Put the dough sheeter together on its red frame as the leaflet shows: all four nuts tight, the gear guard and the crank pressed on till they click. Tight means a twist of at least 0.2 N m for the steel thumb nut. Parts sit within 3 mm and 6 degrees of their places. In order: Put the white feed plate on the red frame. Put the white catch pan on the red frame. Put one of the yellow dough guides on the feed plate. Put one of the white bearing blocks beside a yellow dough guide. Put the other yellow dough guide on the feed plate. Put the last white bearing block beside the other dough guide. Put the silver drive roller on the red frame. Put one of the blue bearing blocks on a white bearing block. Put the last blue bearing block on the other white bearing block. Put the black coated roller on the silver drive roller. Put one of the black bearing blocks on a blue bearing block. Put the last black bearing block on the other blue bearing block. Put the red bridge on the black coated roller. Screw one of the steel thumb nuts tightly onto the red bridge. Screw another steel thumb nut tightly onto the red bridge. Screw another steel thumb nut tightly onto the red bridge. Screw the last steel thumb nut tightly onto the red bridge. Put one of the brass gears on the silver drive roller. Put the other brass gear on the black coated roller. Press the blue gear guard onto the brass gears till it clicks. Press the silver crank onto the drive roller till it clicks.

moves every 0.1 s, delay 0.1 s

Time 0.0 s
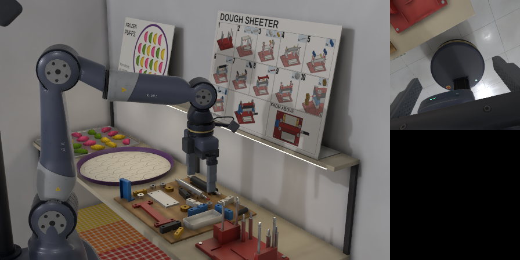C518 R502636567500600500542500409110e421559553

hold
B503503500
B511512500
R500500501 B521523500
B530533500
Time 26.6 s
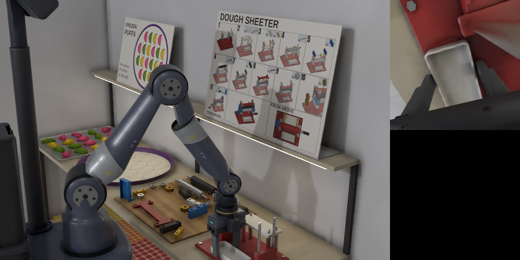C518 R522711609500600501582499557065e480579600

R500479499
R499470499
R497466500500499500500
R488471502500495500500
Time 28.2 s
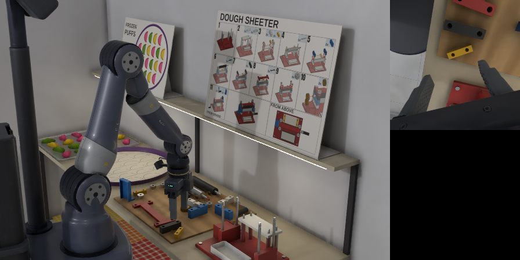C518 R485694639501600499538501593070e449565610

R500501502
hold
hold
hold
R500508500500500501497
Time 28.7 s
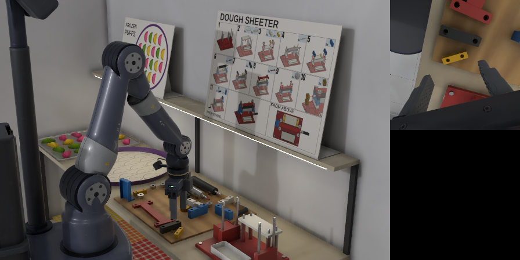C518 R485695642501600500534500594070e449565612

R500518500500500501497
R500527500
R499531499
R499527499
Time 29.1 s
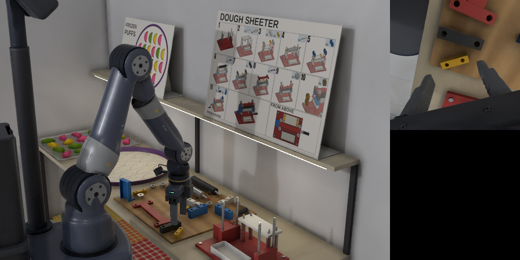C518 R485702642500600500534500594067e455569616

R499521499
R500515499
R500511499
R500506500
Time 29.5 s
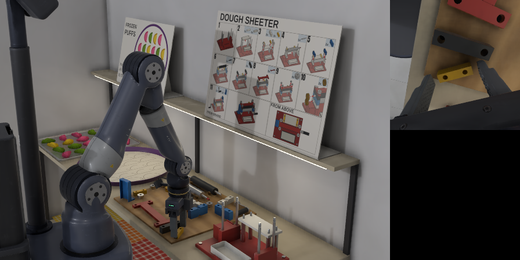C518 R485712642500600500534500594067e462574622

hold
hold
R500499499501500500475
hold
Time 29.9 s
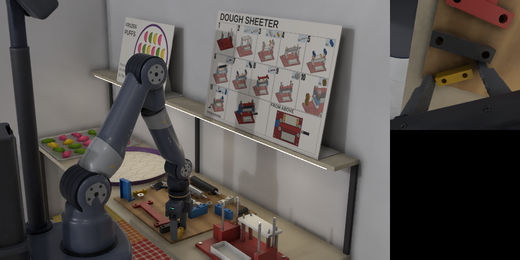C518 R485714642500600500534500594067e463575623

hold
hold
hold
hold
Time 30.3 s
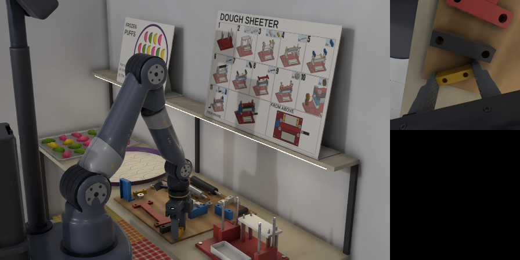C518 R485714642500600501535499594052e463575623

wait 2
R500488499
R502474499500502500500
R509459497500505500500
R517450496499508500500
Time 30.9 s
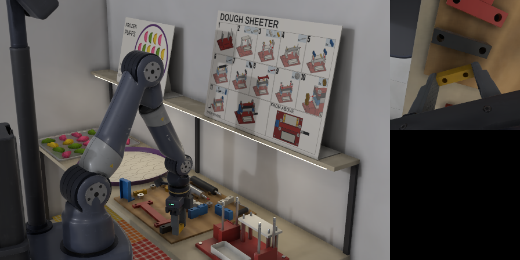C518 R485708642500600501536499593051e460572620

R525446495499510500500
R532448494500511500500
R539451493500512500500
R544456492499513500500
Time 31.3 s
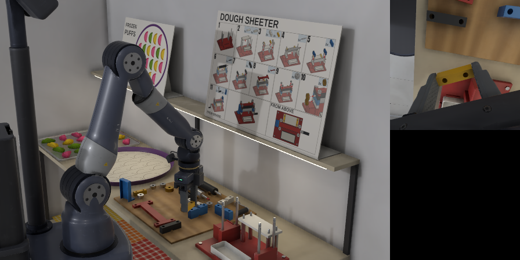C518 R495686640500600501548499588051e449564608

R550465491499514500500
R555474490500515500500
R559488490500517499500
R557504490500517499500
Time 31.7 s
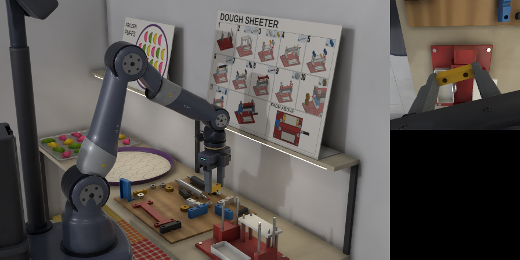C518 R520669636500600500568500574051e457567605

R548521491500515499500
R535532493500512499500
R519531496500507499500
R508523499500503499500
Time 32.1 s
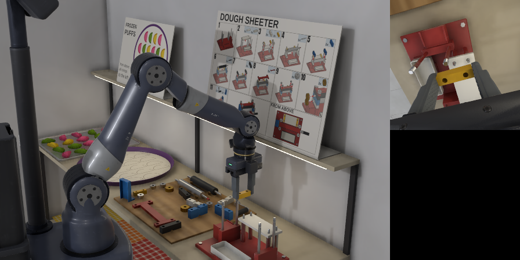C518 R537677633500600500580500559051e470573607

R502512499
hold
R499500499500500500500
hold
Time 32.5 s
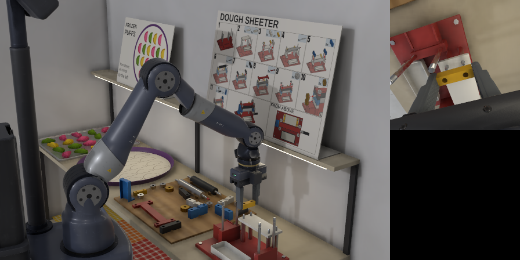C518 R539684632501600500582499557051e474576608

hold
R499502500
R500504500
R500505499
R500505499
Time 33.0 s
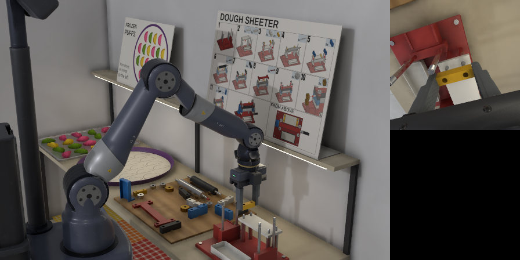C518 R539685633501600500582499557051e474577608

R499505499
R499505499
R499504499
R499504499
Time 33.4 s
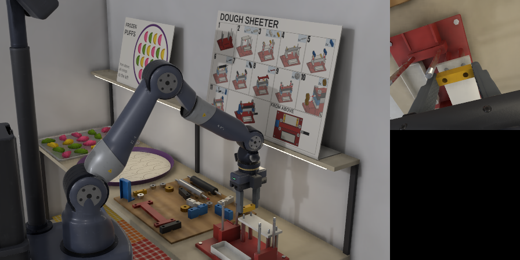C518 R539687632501600500582499557051e476578609

R499504499
R500504499
R500504499
R499504500
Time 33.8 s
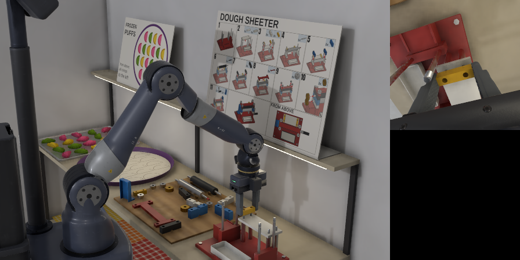C518 R539689632501600500582499557051e476579609

R499504500
R499504500
R499505499
R499504499501500500510
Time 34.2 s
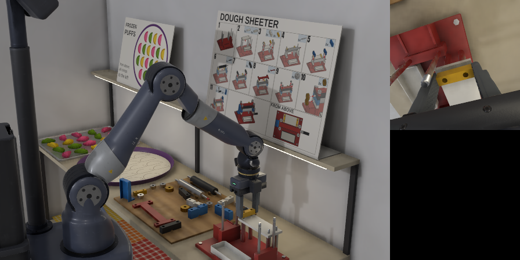C518 R539691632501600500582499557051e477579609

R499501499501500500508
R500500500500500500500
R500499500
hold
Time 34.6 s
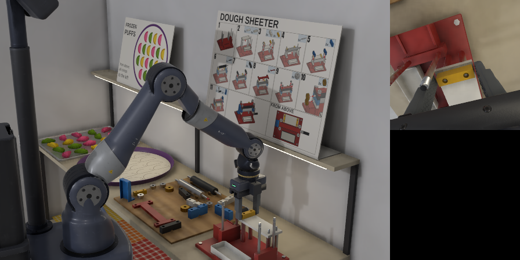C518 R539692632501600500582499557059e478580609

hold
R499491499
R499484500
R495484502500499500500
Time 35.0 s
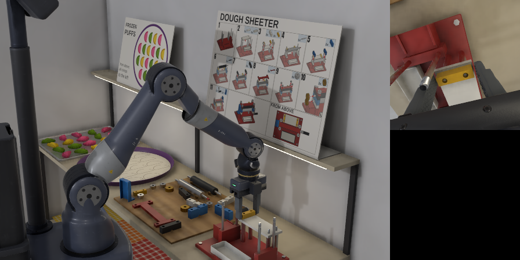C518 R539691632501600500582499557059e477579609

R488489506500498500500
R477493514500497500500
R467496522500497500492
R460498531500497500500
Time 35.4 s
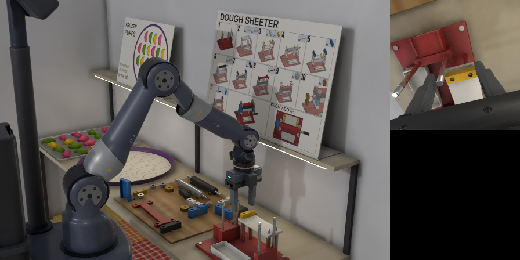C518 R532686637501600500580499560058e470574611

R458500538500496500490
R459502543500496501500
R462503545501496501494
R466504547501497500500
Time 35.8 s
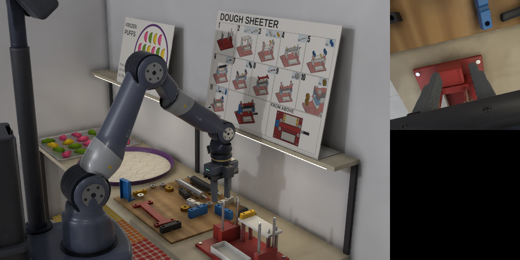C518 R517686652501600500577500564043e463572616

R469504550500497500500
R475504552500496500500
R479505552501496501500
R483506549501497501500
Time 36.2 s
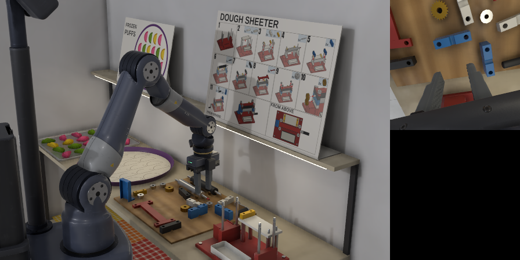C518 R502688676501600500573500568037e458576630

R488507543501497500500
R493507531501497500500
R497506520
R499503509
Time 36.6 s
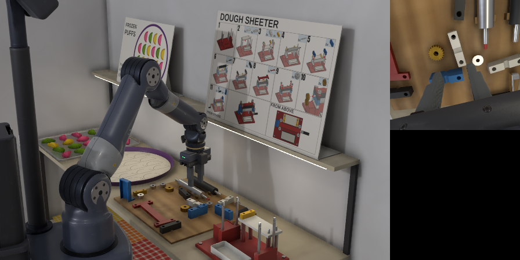C518 R498691692500600500570500571037e458581637

R500500502
hold
hold
hold
hold
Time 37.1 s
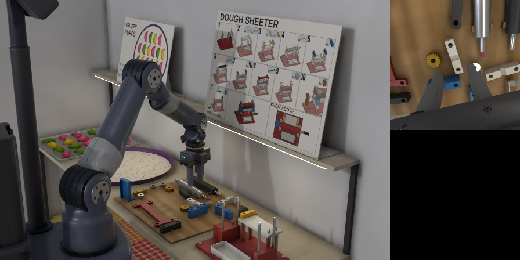C518 R498692695500600501570499571037e459582639

R500499498
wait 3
R500508498500500500497
R499517498
R499526499
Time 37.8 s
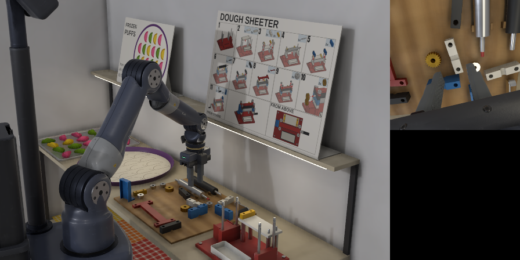C518 R498693694500600501570499571034e459583639

R499530499
R500528499
R500520499
R500515499
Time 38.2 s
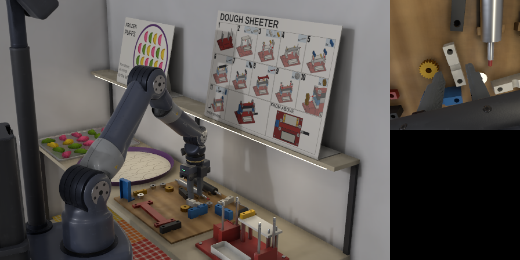C518 R498705694500600500570500571034e462588644

R499512498
R500505499
R500501499
hold
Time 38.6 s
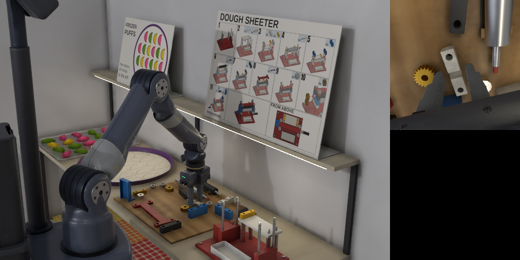C518 R498711694500600500570500571034e464591646

R499499499500500500475
hold
R500499499
hold
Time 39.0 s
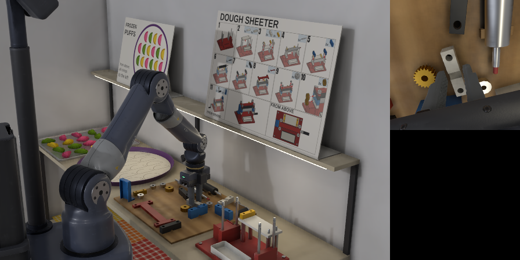C518 R498711694500600500570500571018e464591646

hold
hold
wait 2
R500489499
R500478498
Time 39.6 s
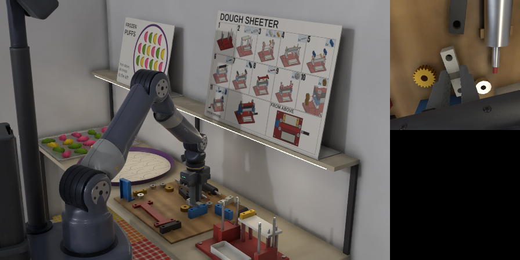C518 R498710694500600500570500571017e464591646

R500470496500505500500
R502466493500511500500
R507466483500519500500
R511469472500526500500
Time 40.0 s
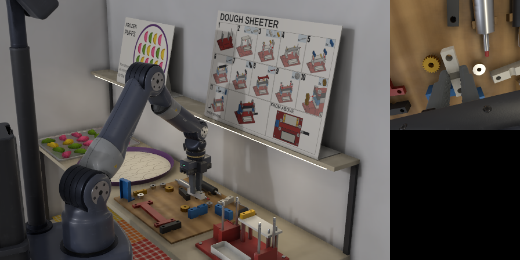C518 R499698692500600501578499563017e461585641

R515471463500531500500
R517473459500532500500
R518476457500531500500
R518477456499530500500
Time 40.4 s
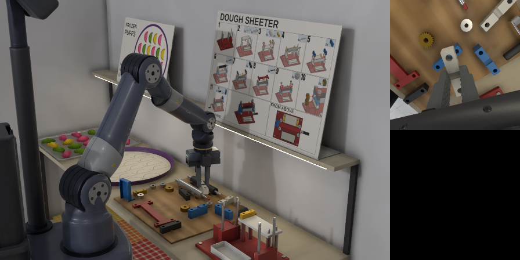C518 R506685674500600501599499517017e459574626

R519478455499530500500
R519479455500530500500
R518480455500530500500
R519480454499531500500
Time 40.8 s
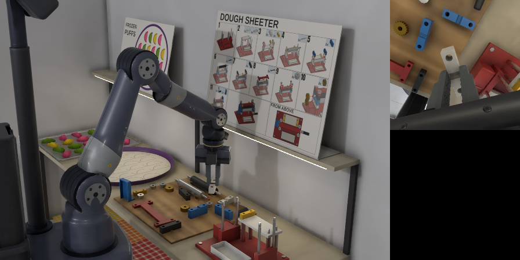C518 R514677658500600501597500477017e458570617

R519482454499531500500
R518484456499531500500
R516487461500529500500
R513491469500525500500
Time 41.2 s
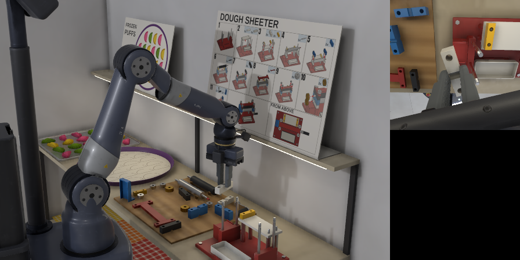C518 R522669639500600500577500436017e457567607

R509496479499520500500
R505499488499513499500
R502500495500506499500
hold
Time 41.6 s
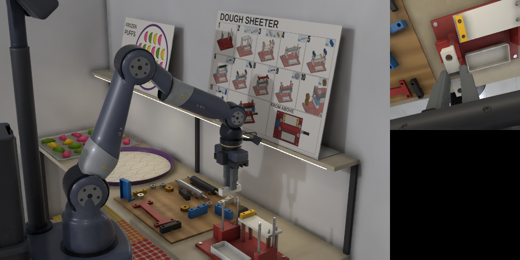C518 R525668631501600500558499418017e458566603

R500500499
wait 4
R499500500
hold
hold
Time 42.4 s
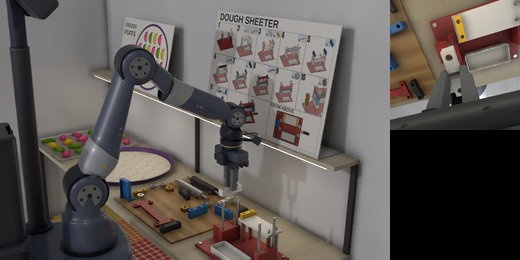C518 R526668631501600500557500418017e458566603

hold
R499500500
R499503499
R500505499
R500505499
R500505499
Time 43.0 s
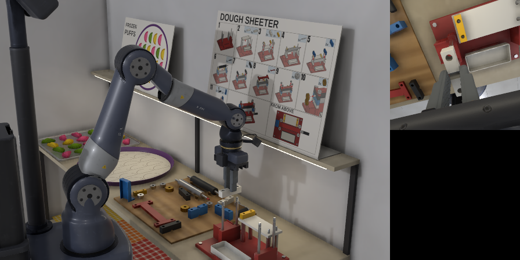C518 R525669631501600500557500418017e458567603

R500505499
R500505499
R500505499
R499505499
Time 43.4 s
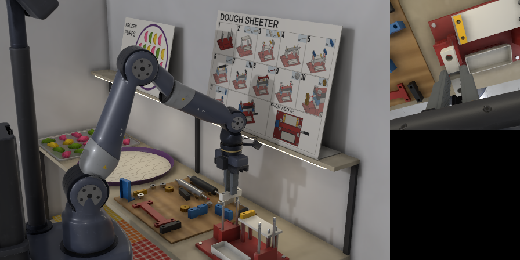C518 R526672631501600500557500418017e460567604

R499505500
R499505500
R500505499
R500505499
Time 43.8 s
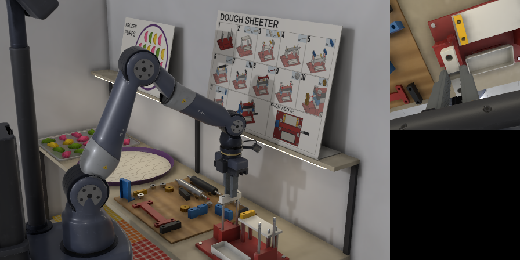C518 R526674631501600500557500418017e461568604

R500505499
R499505500
R499504499
R499502499
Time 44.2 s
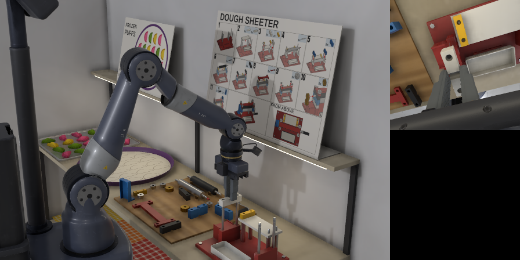C518 R526677631501600500557500418017e462569605

hold
hold
R500501500
R500510500
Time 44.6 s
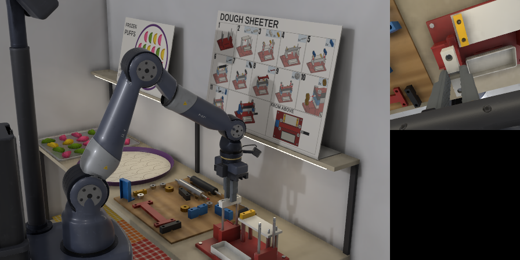C518 R526678631501600500557500418017e462569605

R500520500
R499527499
R499528499
R499528499
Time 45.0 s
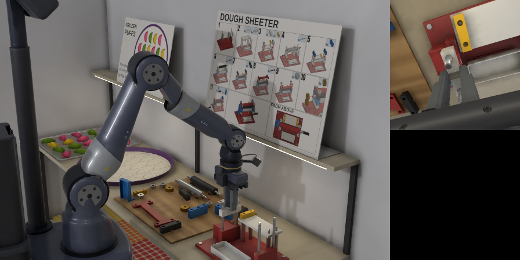C518 R526687631500600500557500418017e466571607

R500526499
R500519500
R499512500500500500510
R499505499500500500508
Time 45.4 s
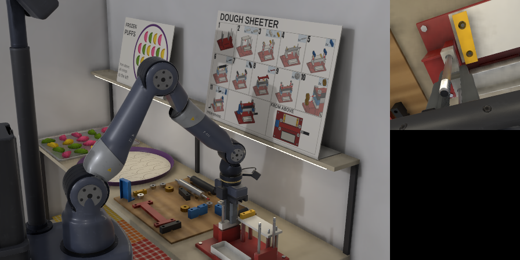C518 R526697631500600500557500418017e472576609

hold
hold
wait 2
R500493500
R499487500500499500500
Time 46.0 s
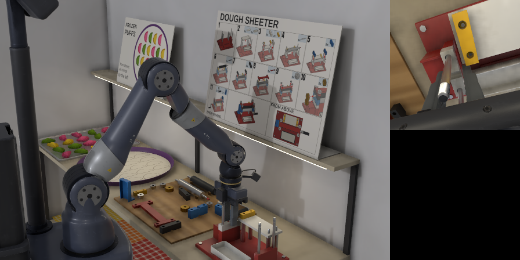C518 R526698631500600500557500418025e473576609

R496488503500495500500
R491493508500491500500
R483495519500486500500
R473495529500482500505
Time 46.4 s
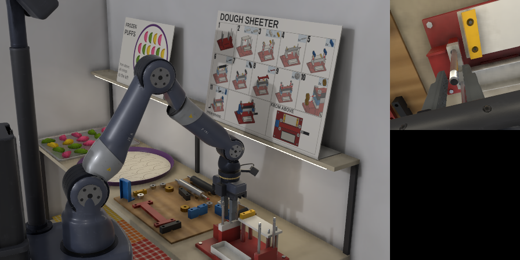C518 R523693633501600500565500424025e468573610

R465496538500479500500
R461496542501479501515
R458497546501479501500
R457498545500479500513
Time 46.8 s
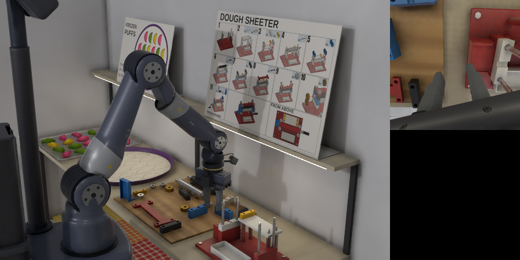C518 R508692650500600500585500447041e460571618

R458498545500480500500
R459498545501481501513
R459499545501481501500
R458499546501481500509
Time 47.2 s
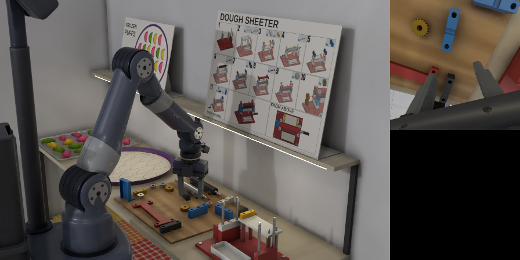C518 R492691668500600500596500471061e453571624

R459499545500482500500
R458500546500481501500
R459501545501481501500
R459500546501480501500
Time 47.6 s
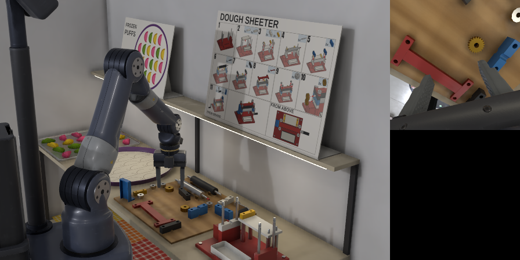C518 R474691688500600499600500499070e446573634

R459500545501480500500
R459502545501480500500
R462502541500481501500
R467503536500482501500
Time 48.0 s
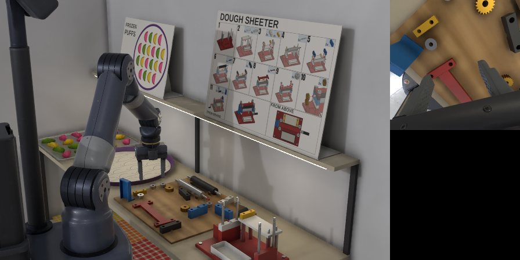C518 R456692708501600500596499529070e438579645

R476504526501485500500
R485504516501489500500
R493501507501494500500
hold
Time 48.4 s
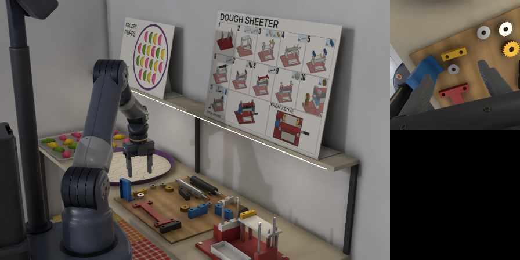C518 R444694720500600500586500551070e433585653

R500499499
hold
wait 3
R501499499
hold
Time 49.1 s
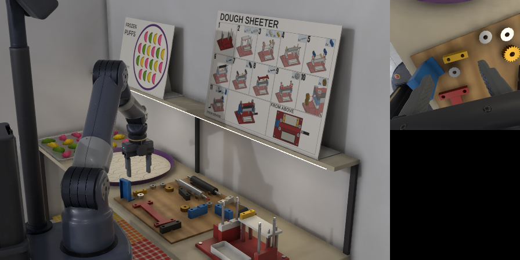C518 R444694720500600500586500551070e433585653

hold
hold
R500508499
R500518499
R500527499500501500500
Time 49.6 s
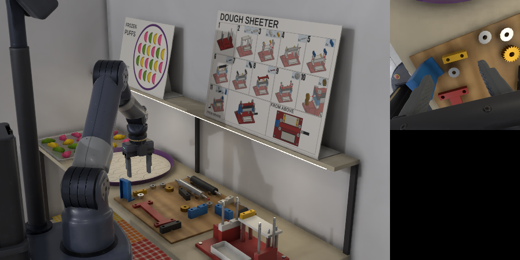C518 R444695720500600500586499551070e433585653

R500530499
R500527499
R500521499
R500515499
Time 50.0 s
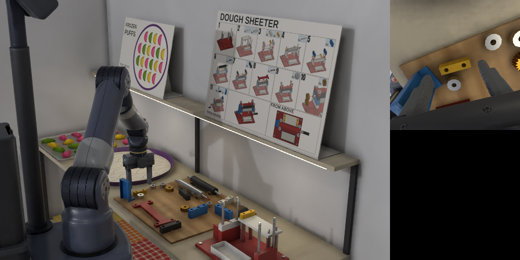C518 R444707721500600500586500550070e434591658

R500511499
R500506499
hold
hold
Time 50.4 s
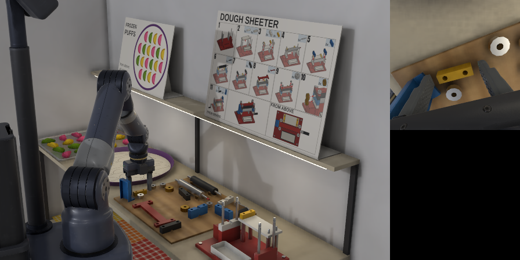C518 R444712721500600500586500550070e434594661

R500499499500500500472
hold
hold
hold
